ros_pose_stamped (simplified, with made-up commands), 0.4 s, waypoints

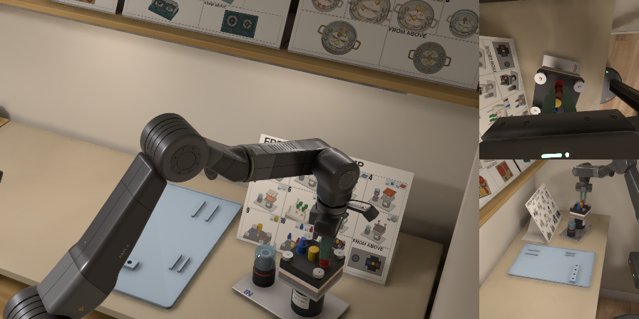R 452 -503 208, 1 0 -100, -99 14 -1, 13. Base. Camera -711 -540 1219, 81 17 -56, 23 -97 4
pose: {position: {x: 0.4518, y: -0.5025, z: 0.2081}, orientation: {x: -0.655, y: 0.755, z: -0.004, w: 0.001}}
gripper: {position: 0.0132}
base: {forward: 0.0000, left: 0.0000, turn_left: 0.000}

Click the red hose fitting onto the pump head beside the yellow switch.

pose: {position: {x: 0.4510, y: -0.5018, z: 0.1967}, orientation: {x: -0.655, y: 0.756, z: 0.000, w: -0.001}}
gripper: {position: 0.0000}
base: {forward: -0.0001, left: 0.0000, turn_left: 0.000}
